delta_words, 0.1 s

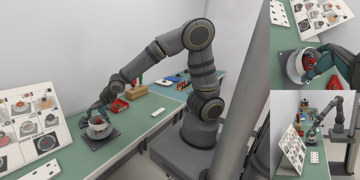R -176 362 492, 2 100 3, -96 1 27, 81, tips 13 -12 103, 18 91 103, 4 89 106. Base. Camera 453, -1 39 92, 100 1 0

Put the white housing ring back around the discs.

R down 1 tipaway 0 close 6t500513503i499491503m500494500 B500500500
